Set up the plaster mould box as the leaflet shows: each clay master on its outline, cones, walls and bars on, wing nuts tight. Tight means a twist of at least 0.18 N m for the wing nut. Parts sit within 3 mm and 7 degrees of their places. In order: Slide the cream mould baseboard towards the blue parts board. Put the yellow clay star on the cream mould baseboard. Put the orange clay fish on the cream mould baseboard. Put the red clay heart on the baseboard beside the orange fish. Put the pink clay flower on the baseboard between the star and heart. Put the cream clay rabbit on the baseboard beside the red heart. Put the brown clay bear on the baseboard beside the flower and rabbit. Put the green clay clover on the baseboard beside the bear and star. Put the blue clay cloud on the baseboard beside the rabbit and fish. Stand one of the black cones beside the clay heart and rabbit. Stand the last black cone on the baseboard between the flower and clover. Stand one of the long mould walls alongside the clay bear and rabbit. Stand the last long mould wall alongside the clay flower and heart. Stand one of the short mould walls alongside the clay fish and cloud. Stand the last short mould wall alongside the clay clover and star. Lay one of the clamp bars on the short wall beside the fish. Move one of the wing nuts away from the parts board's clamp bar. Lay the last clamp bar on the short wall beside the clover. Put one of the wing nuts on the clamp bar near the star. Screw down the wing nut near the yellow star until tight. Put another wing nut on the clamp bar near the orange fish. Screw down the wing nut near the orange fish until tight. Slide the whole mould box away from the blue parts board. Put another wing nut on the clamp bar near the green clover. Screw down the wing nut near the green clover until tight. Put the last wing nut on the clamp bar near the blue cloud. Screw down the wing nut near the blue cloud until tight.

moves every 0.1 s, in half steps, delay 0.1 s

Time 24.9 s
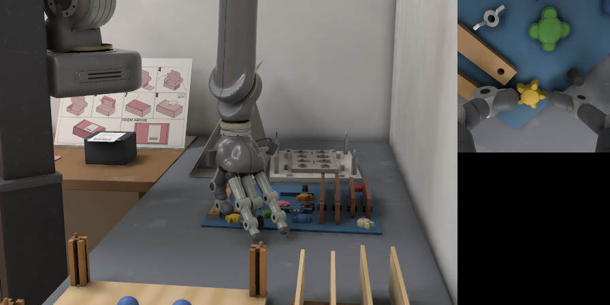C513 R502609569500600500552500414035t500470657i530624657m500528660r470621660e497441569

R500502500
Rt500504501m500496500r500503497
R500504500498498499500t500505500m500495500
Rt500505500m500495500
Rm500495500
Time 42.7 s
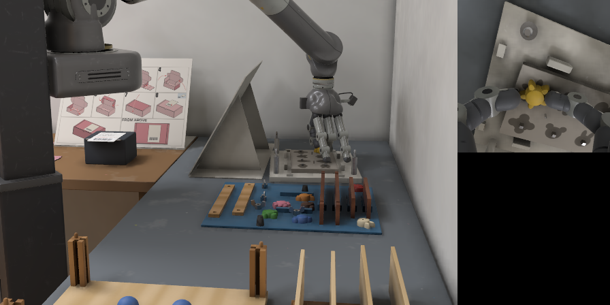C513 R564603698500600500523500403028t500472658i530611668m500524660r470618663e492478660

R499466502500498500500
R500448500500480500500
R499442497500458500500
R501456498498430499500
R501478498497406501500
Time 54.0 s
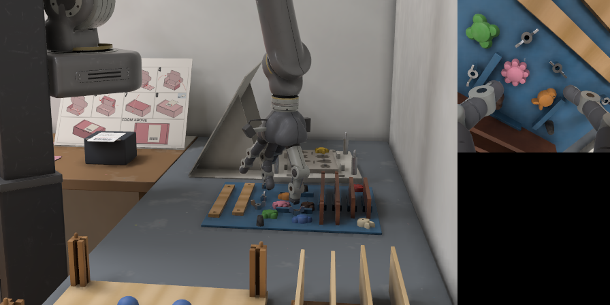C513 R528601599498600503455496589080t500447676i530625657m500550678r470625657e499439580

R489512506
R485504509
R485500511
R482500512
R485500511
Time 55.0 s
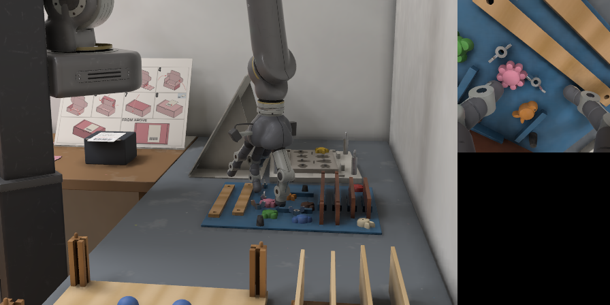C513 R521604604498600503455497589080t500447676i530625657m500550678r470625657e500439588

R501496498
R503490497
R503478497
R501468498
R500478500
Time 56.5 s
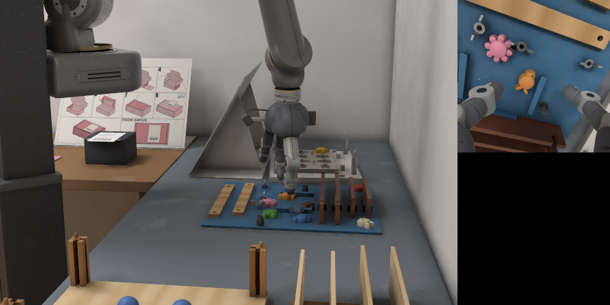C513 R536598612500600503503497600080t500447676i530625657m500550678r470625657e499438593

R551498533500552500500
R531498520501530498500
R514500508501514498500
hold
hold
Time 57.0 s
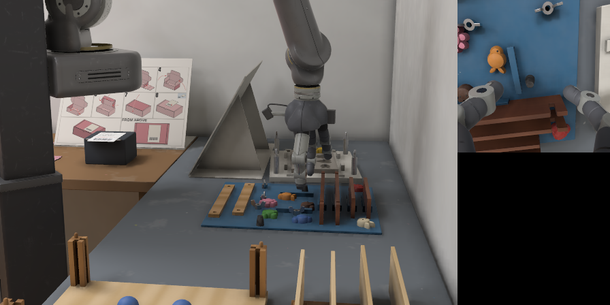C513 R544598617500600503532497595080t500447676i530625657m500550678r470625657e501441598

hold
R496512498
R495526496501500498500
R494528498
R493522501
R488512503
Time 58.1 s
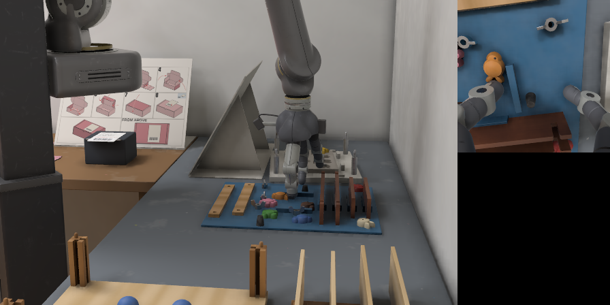C513 R538603619502600503531496595080t500447676i530625657m500550678r470625657e503443601

hold
hold
R504496500
R504490500
R503478499
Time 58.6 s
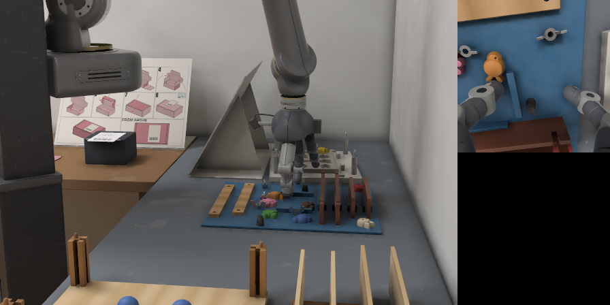C513 R537603619501600503531496595080t500447676i530625657m500550678r470625657e502442601

R501468498
R500478500
R500492500
R500500500
hold
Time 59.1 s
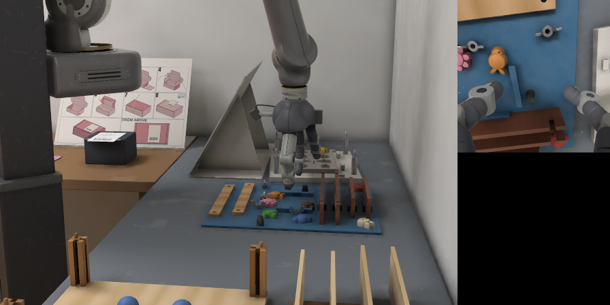C513 R537598619502600504531496595080t500447676i530625657m500550678r470625657e499438600

R499500497t500504500m500496500
R494496493499492502500t500510491m500488488
R488492488500480504500t500512487m500488487
R473488478505462509500t500512484m500488484
R462490467508448512500t500511488m500489491
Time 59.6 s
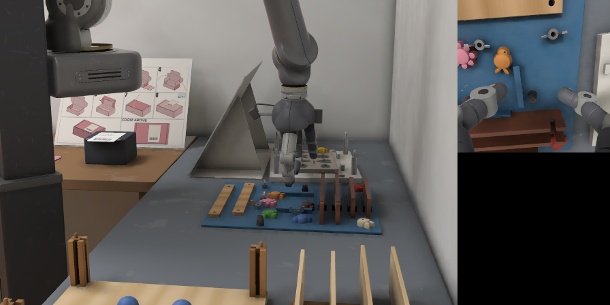C513 R535597617499600504520496598057t500458667i530625657m500538667r470625657e499437594

R460506461510442513500t500508493m500491495
R463524465510446513500m500497499
R476532479505466509500t500503500m500497500
R492530492503488503500t500503501m500498500
R498518499t500494506i500498502m500495499r500498502
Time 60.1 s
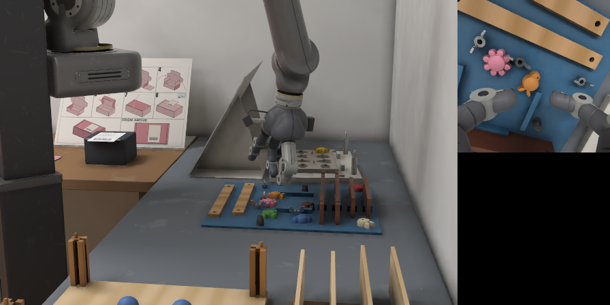C513 R526601609487599508478490597037t500468657i530625657m500529660r470625657e502443580

R498504499500500500500t500502501i500501500m500499500r500500499
Rr500500499
Rr500501499
R500502500
R500514500
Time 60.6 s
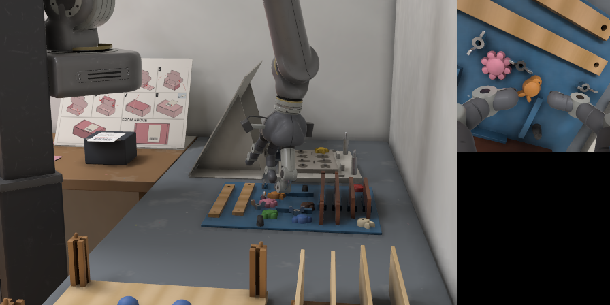C513 R526602609486599508478489597033t500470658i530624657m500527660r470625657e502444580

R502526501497500501500
R502528501
R499522502
R498512499
hold
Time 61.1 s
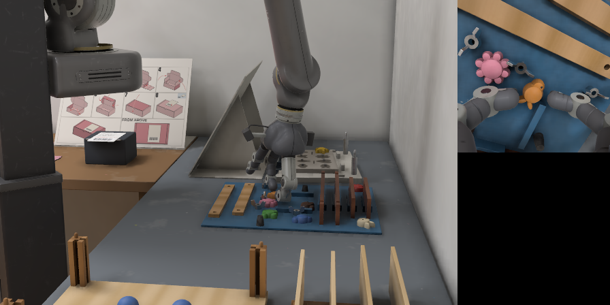C513 R526608609486599507478490597033t500470658i530624658m500527660r470625657e506449582

hold
Rt500503500m500496500
Rt500504500m500495500
Rm500495500
Rt500504500m500495500
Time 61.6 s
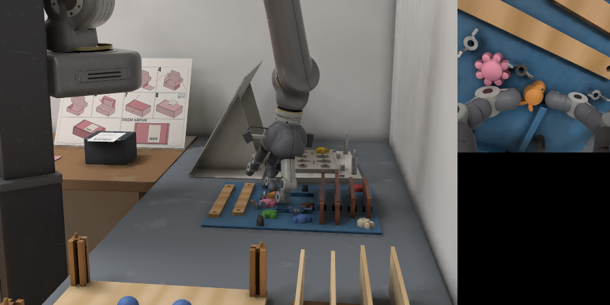C513 R526608609486599507478490597026t500473658i530624658m500523660r470625657e505449582

Rm500495500
Rt500503500m500495500
Rt500504500m500495500
Rt500500499i500499500m500498499r500498502
Rt500500499i500497503m500498498r500493506
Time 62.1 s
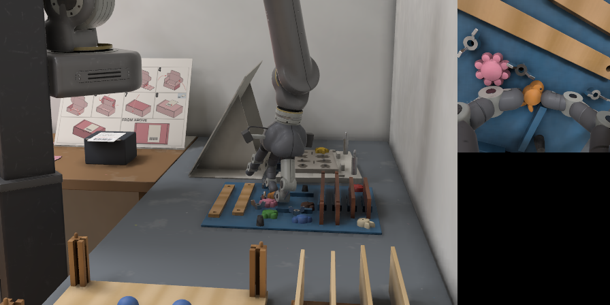C513 R526608609486599507478490597019t500476659i530623658m500519661r470624657e505448582

Ri500496504r500493506
Rt500503499i500497502m500496499r500493505
Ri500497502r500494504
Ri500499501r500494504
R500498500
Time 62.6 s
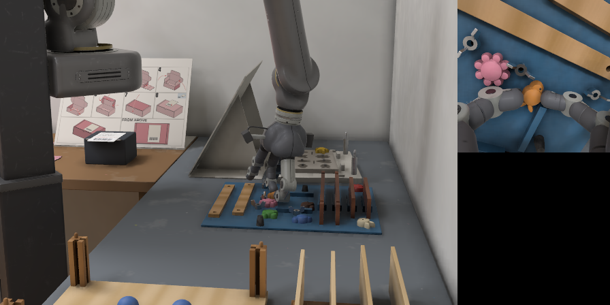C513 R526608609486599507478490597019t500476658i530614666m500518660r470615665e506449582

R500486500
R502470501m500496498r500498502
R506450507500506500500
R512434518500514500500
R526432537498528499500
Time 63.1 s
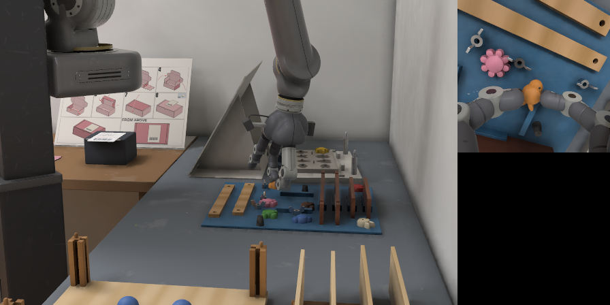C513 R527598611487599507483490598018t500476658i530617664m500518660r470611668e500441581

R539442556496544498500
R554466577498558499500
R564492590499568497500
R567514594499574497500
R568524596501574498500
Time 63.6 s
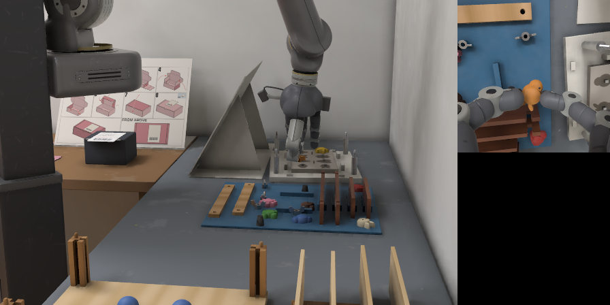C513 R541590629493599511532492594018t500476658i530617664m500518660r470611668e499438593

R566530595503574499500
R566530591504572500500
R557528581504562500500
R548524566505552498500
R533518545503536497500
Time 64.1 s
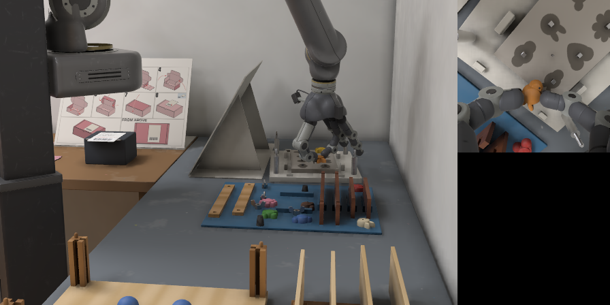C513 R559598656501599515586491550018t500476658i530617664m500518660r470611668e505451617

R520510526503522499500
R509504510
R503502499
hold
hold
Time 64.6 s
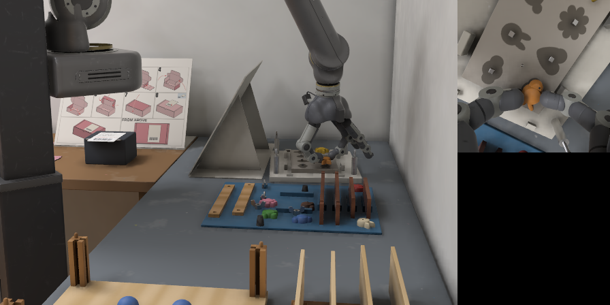C513 R562600659503599516591490541018t500476658i530617664m500518660r470611668e506454620

R500502500497504501500
R501502498494508504500
R500502500493508506500
R500502500496506505500
R501504498497504503500
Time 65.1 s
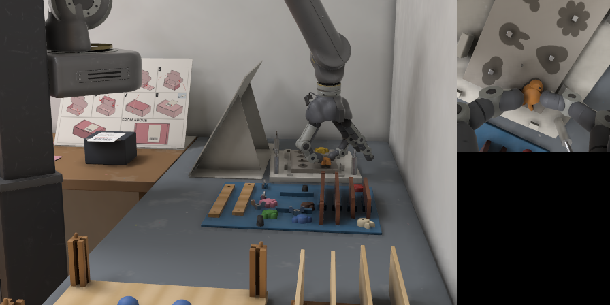C513 R562600659501599512593495537018t500476658i530617664m500518660r470611668e505455623

R501508498
R500510500
R500510500
hold
hold
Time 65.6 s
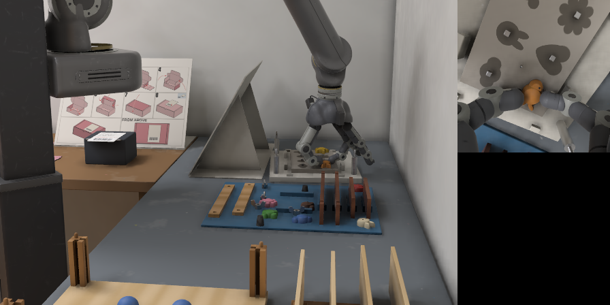C513 R562602659500599511593496536018t500476658i530617664m500518660r470611668e506457625

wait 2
Rt500501500m500499500
Rt500499500m500501500
Rt500497500m500502500
Rm500503500
Rt500497500
Rt500501500i500503497m500504500r500506496
Ri500505495r500510493
Rm500502500r500510492
Ri500505496
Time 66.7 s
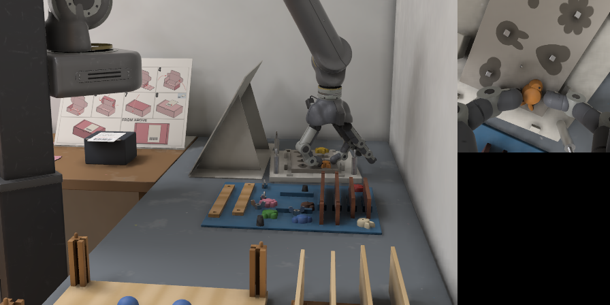C513 R562603659500599511593496536025t500475658i530617664m500523661r470619662e506457625

Ri500503497r500505496
Ri500505496
Ri500506495r500505496
R500498500t500496500m500504500
R500486500t500492500m500508500
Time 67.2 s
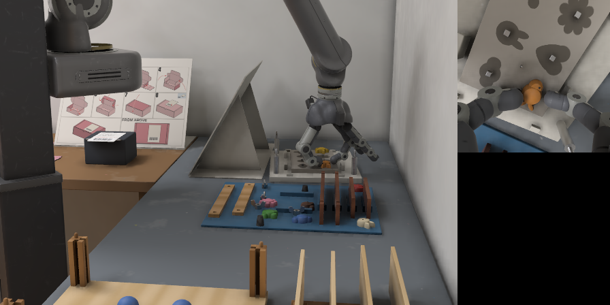C513 R562602659500599511593496536025t500475658i530624658m500523661r470624658e506457625

R501470498500496500500
R504454486501478498500r500502498
R509450473499456497500
R515468459498430495500
R520492448499410493500r500503497
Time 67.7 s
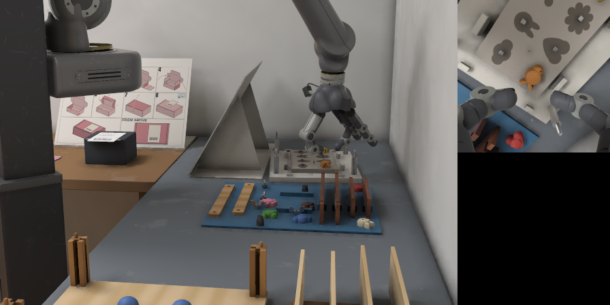C513 R563593655500599511581494558040t500467658i530624658m500530661r470622659e504451620

R522510442499402493500
R523518440499400493500
R523522440498398495500
R522524442500400496500
R522524442500402496500
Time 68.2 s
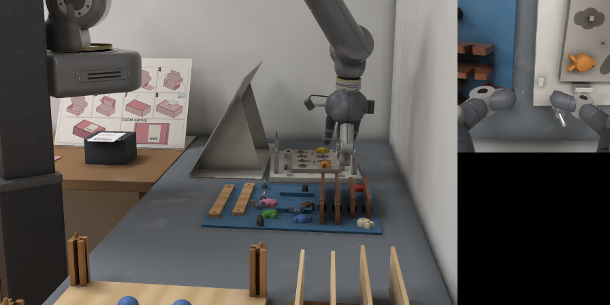C513 R570597637496600508489492599040t500467658i530624658m500531661r470622659e511458600

R522522444500404496500
R517520449502410496500
R518520453502418496500
R515514465501440498500
R507510479500464500500
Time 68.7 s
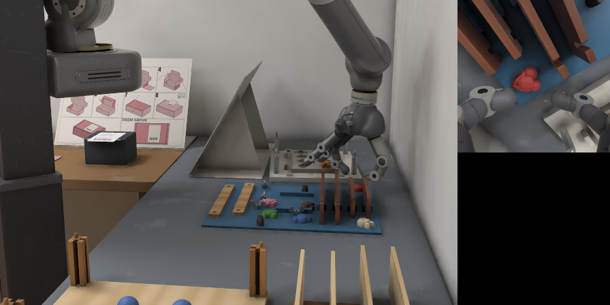C513 R575602623494600505421492561040t500467658i530624658m500531661r470622659e514466587

R504504491501484498500
R499502497500496500500
hold
hold
R501512503498502499500
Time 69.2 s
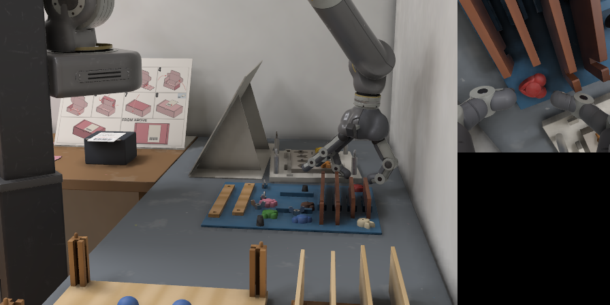C513 R575603622494600504417492555040t500467658i530624658m500531661r470622659e515467586

R501524503498504499500
R500528504
R502522501
R501512498
hold
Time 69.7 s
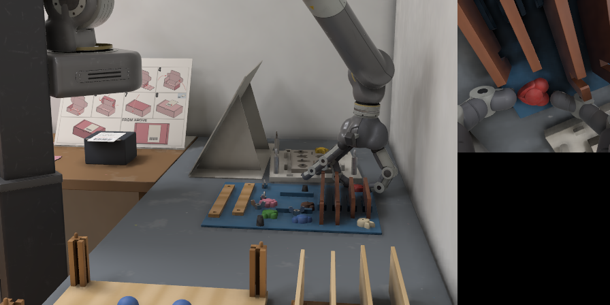C513 R576609623494600504418493557040t500467658i530624658m500531661r470622659e516471588

hold
R498502499t500505500m500494499r500502498
R499502497500502500500
Rt500505500
Rt500501500m500495500r500503497
Rt500499500i500500499m500498499r500502498
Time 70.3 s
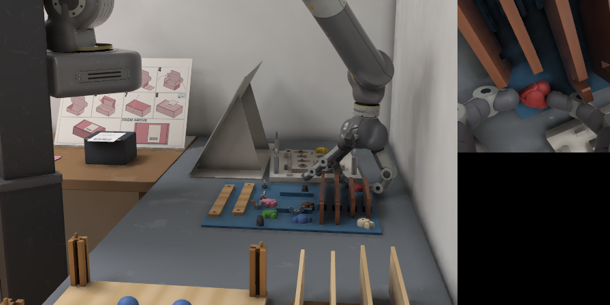C513 R576609622495600504418494557032t500471658i530624658m500526660r470622660e516471588

Ri500498502m500497499r500499500
Rt500502499i500496503m500496498r500498502
Ri500497502m500497499r500498502
R501502498i500498502r500498502
R501502498501500498500
